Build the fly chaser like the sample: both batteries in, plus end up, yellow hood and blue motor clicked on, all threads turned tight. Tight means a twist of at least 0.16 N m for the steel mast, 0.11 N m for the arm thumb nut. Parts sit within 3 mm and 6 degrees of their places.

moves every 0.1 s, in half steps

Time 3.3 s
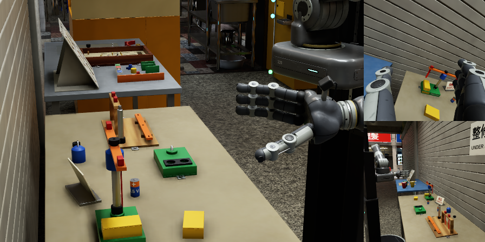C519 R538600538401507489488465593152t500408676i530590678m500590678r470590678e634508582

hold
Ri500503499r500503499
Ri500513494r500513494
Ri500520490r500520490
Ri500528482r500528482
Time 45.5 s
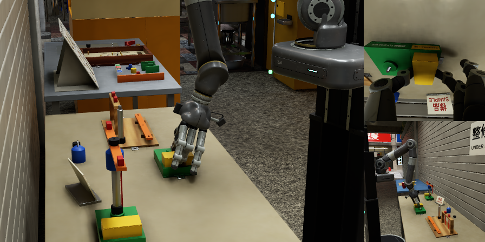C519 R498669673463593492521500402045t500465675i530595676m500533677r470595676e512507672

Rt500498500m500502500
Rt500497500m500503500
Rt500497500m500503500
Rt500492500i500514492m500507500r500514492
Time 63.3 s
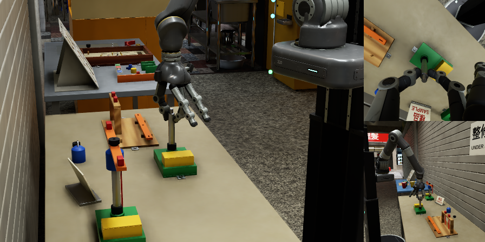C519 R492644695500600500566500425013t500481675i530619662m500517677r470619662e545493712

R500498500500606500500i500492506r500492506
R500498500500606500500i500492506r500492506e490486472
R500498500500606500500i500492505r500492505
R500498500500606500500i500492505r500492505
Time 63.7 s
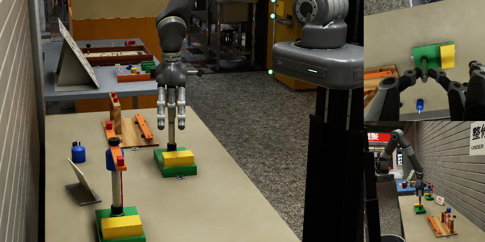C519 R492644695500600500490500401013t500481675i530610669m500517677r470610669e542490706

R500498500500606500500i500493504r500493504
R500498500500606500500i500493504r500492504
R500498500500606500500
R500498500500606500500i500495503r500494503
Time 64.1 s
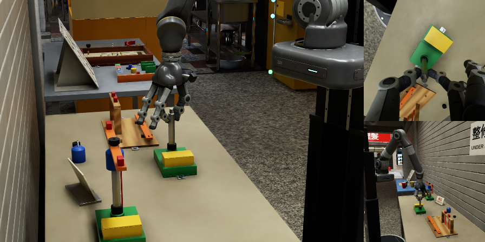C519 R492644695500600500420500440013t500481675i530601674m500517677r470600674e538488698

R500498500500606500500i500496502r500494503
R500498500500606500500e489492470
R500498502500606500500
R500498502500606500500
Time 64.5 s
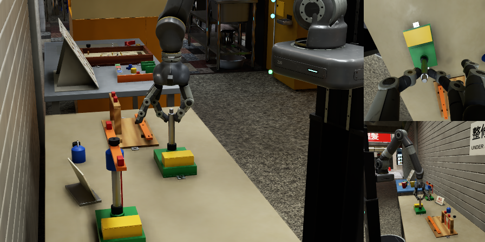C519 R492644695500600500402500518013t500481675i530597676m500517677r470595676e535486690

R500498500500606500500
R500498502500606500500i500499500
R500498502500606500500
R502498500500606500500
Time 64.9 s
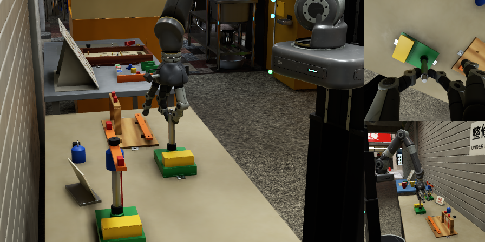C519 R492644695500600500446500584013t500481675i530596676m500517677r470595676e532485682

R502498502498606500500i500498501
R502498502498606500500
R502498500500606498500e489502466
R502498500500604498500
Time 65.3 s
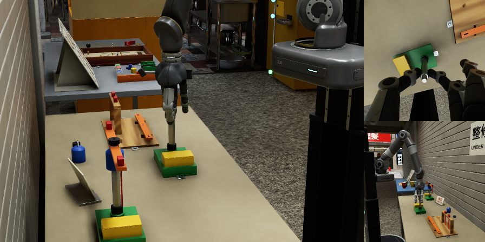C519 R492644695500600500526500597013t500481675i530595677m500517677r470595676e529486674

R502498500500606500500
R502498500500606500500
R502498500500606500500
R502498500500604500500
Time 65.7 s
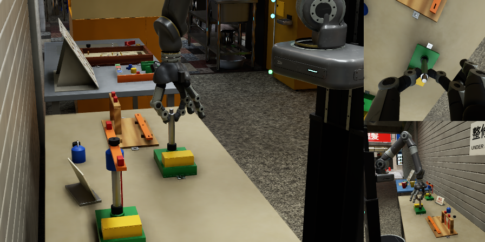C519 R492644695500600500588500547013t500481675i530594677m500517677r470595676e526487664

R502498500500604500500
R502498500500606500500e489510457
R502498500500606500500
R502498500500606500500
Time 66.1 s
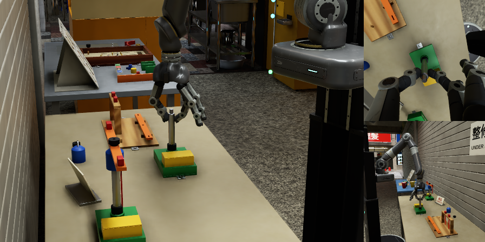C519 R492644695500600500595500467013t500481675i530594677m500517677r470595676e523490654

R502498498500602500500
R502496498500564500500
R502496500500522500500
hold
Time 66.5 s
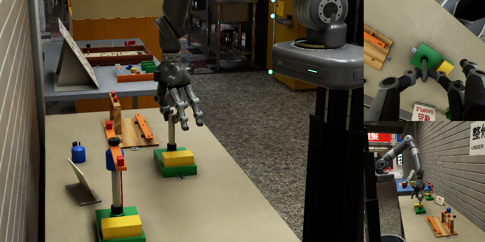C519 R492644695500600500567500426013t500481675i530594677m500517677r470595676e521494647

hold
R500496498500496502500t500515494m500476490
R500496500500496502500t500501499m500497499
R502498500500494500500t500499500m500501500
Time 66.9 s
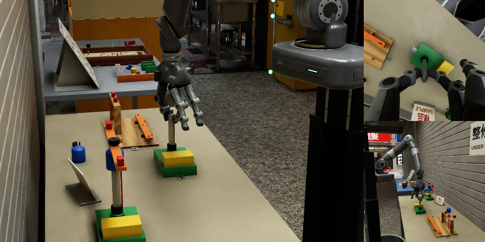C519 R492644695500600500568500427014t500481675i530594677m500517678r470595676e521493647

R500498498500486500500t500498500m500502500
R500498500500450500500t500497500m500503500e508486529
R502500500500410500500t500495500i500507497m500505500r500507497
R500500500500394500500t500494500i500517491m500505500r500517491
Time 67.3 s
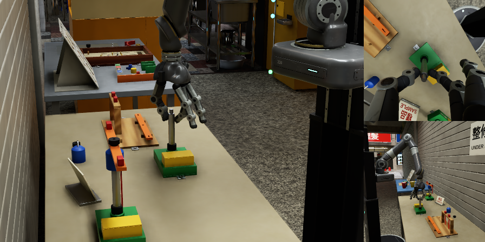C519 R492644695500600500586500448020t500477676i530595677m500520678r470595676e522491653

R500500500500394500500t500496500i500521487r500519489
R500500500500394500500t500498500i500519487r500515490e517484552
R500498500500394502500i500513490r500512491
R500498502500394502500i500510492r500511491
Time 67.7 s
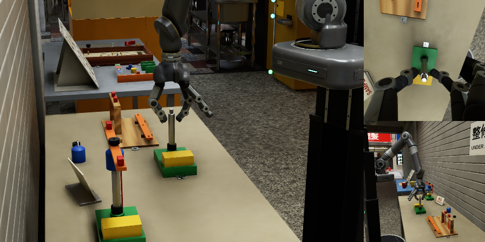C519 R492644695500600500592500538029t500473676i530618663m500525678r470616664e526487664

R500500500500394500500r500509493
R500500498500394500500
R500500500500394500500i500502498
R500500500500394500500
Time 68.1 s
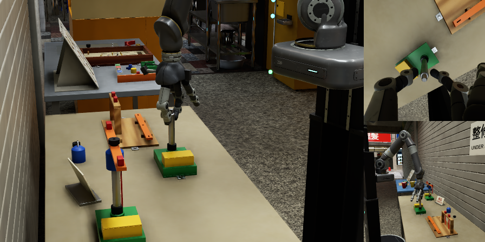C519 R492644695500600500534500594029t500473676i530624658m500525678r470625657e529486672

R500500500500394500500
R500500500500394500500e516498544
R500500500500394500500
R500498500500396500500
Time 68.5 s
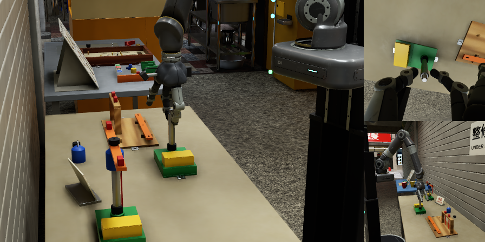C519 R492644695500600500453500588029t500473676i530624657m500525678r470625657e532486681

R500500500500396500500
R500500500500394500500
R500500502500394500500
R500500502500394500500
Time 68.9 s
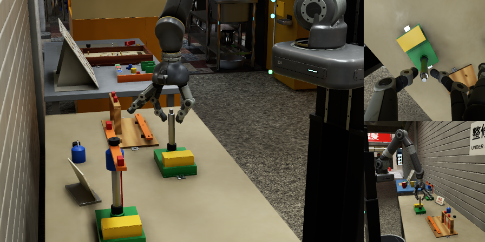C519 R492644695500600500403500526029t500473676i530624657m500525678r470625657e535486689

R502500500500394500500
R502500498500394500500e515506542
R500500500500394500500
R500500502500394500500
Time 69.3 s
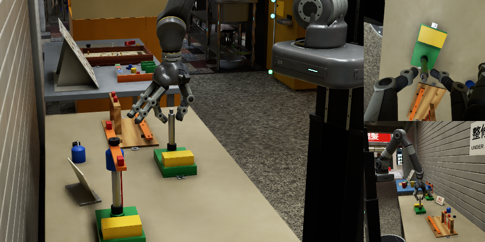C519 R492644695500600500416500446029t500473676i530624657m500525678r470625657e538487697

R500500500500394500500
R500500500502396500500
R500500500502396502500
R500500500500394500500
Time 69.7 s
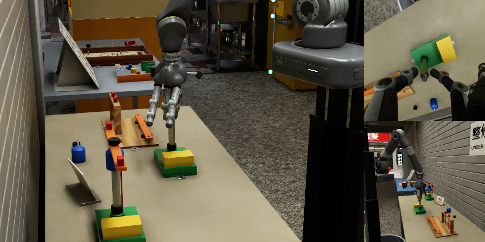C519 R492644695500600500482500402029t500473676i530624657m500525678r470625657e541489704

R500500500500394500500e519518541
R500502500500396500500
R500500500500398500500
R500500498500398500500
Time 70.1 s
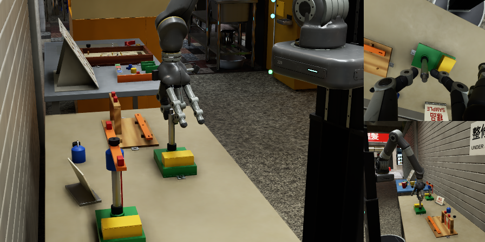C519 R492644695500600500551500414029t500473676i530624657m500525678r470625657e545493712

R500500500500402500500
R500500500500434500500
hold
R502500498500496500500
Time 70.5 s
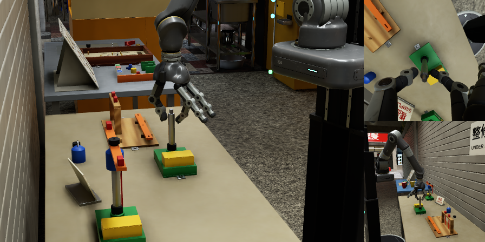C519 R492644695500600499590500457029t500473676i530624657m500525678r470624657e546495716

R502500500
hold
Rt500502500m500497500
R500500500500502500500t500505500m500495500
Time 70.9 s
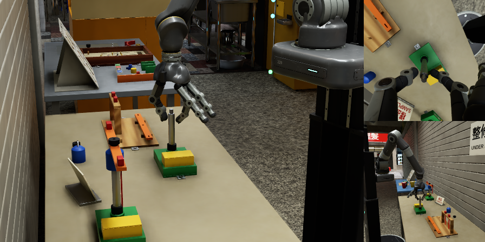C519 R492645695500600499591500458028t500473676i530624657m500524678r470624657e546495716

R500500500500504500500m500495500
Rt500505500m500495500
R500500500500504500500t500505500m500495500
Rt500505500m500495500
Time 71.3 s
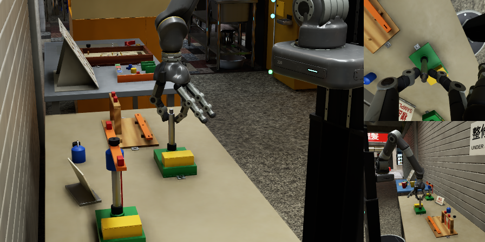C519 R492645695500600499590500456019t500478676i530624657m500519678r470624657e546495716

R500500500500502500500t500502499m500495498
R500500500500504500500t500512495i500496504m500480491r500497502
R500500500500508500500t500522489i500493506m500465481r500494505
R500500498500540500500t500527487i500493506m500460477r500493506e488486474
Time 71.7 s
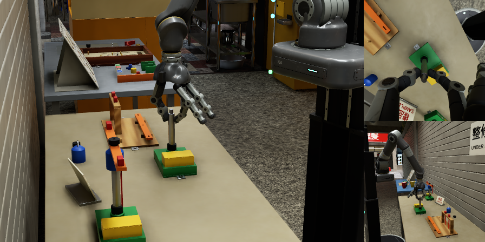C519 R492645695500600499588500453014t500479675i530623658m500517678r470623659e546495715

R500498500500582500500i500492506r500492506
R500498500500602500500i500492506m500460478r500492506
R500498500500606500500i500492506r500492506
R500498500500608500500i500492505r500492505
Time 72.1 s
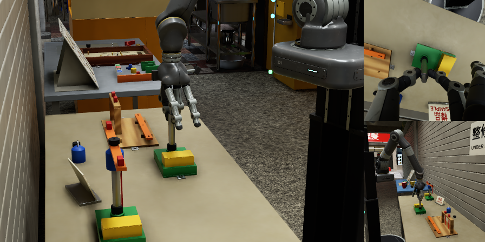C519 R492645695500600499535500406013t500481675i530613667m500517677r470613667e542491707

R500498500500608500500i500492505r500492505
R500498500500606500500i500492505r500492505
R500498500500606500500i500492505r500492505
R500498500500606500500i500492504r500493504
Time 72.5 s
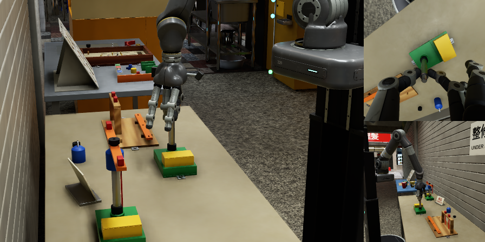C519 R492645695499600500454500411013t500481675i530603672m500517677r470603672e539488699

R500498500500606500500
R500498502500606498500
R500498502500606498500i500496501m500460477r500498501
R500498500500608500500
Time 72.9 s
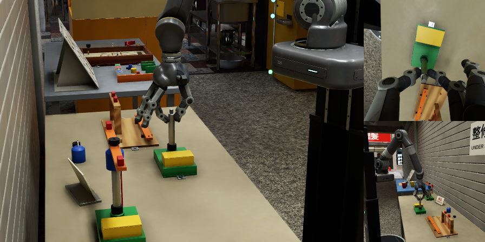C519 R492645695500600500404500473013t500481675i530597675m500517677r470599675e535487691

R500498502500606500500e489494470
R502498502500606500500
R502498500500606500500
R502496500500606500500
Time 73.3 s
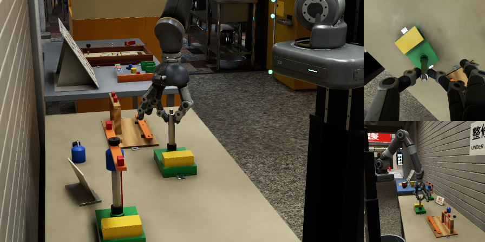C519 R492645695500600500415500553013t500481675i530594676m500517677r470598675e532486683

R502496502500606500500
R502498500498606500500
R502498500498606500500
R502496500500606498500
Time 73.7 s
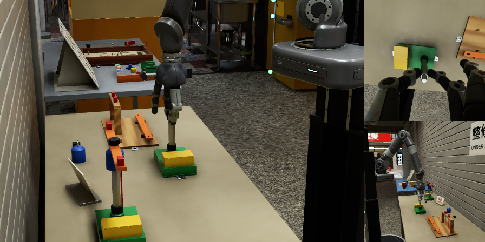C519 R492645695499600500482500598013t500481675i530594676m500517677r470598675e529486675

R502496500500606498500e488502464
R502498500500606500500
R502498500500606500500
R502496500500606500500
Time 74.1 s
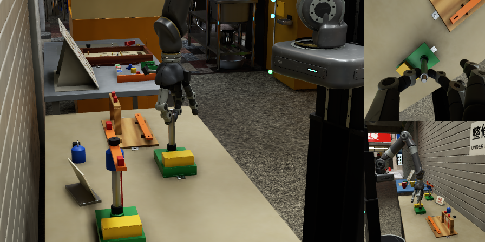C519 R492645695500600500551500586013t500480675i530594676m500517677r470598675e526487666

R502496500500606500500
R502498500500606500500
R502498498500606500500
R502496498500606500500e491514457
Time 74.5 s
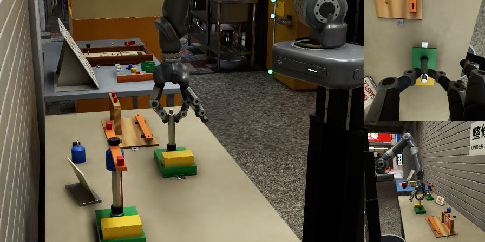C519 R492645695500600500600500510013t500481675i530594676m500517677r470598675e522490655

R502496500500606500500
R502498500500606500500
R502498500500602500500
R500496500500568502500
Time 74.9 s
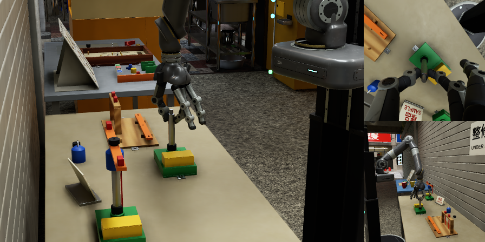C519 R492645695500600500576500435013t500481675i530594676m500517677r470598675e520495645

R500496500500526500500
R500496500500504500500
hold
Rt500522490m500465482
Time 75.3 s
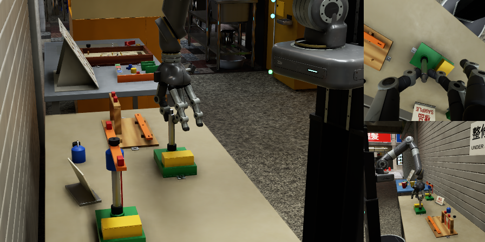C519 R492645695500600500567500426013t500481675i530594676m500517677r470598675e519496643

Rt500509496m500485494
R500496500500496500500t500499500m500501500
R500498500500494500500t500498500m500502500
R500498500500490500500t500497500m500503500
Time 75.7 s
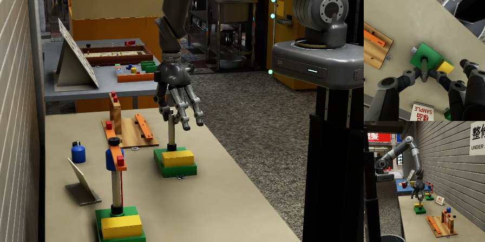C519 R492645695500600500570500428018t500478675i530594676m500520678r470598675e519496643

R502498500500460500500t500496500m500503500
R502500500500420502500t500495500i500512494m500505500r500511494
R500500500500400502500t500495500i500517491r500516490e515474552
R500500500502396500500t500498500i500521488r500516490
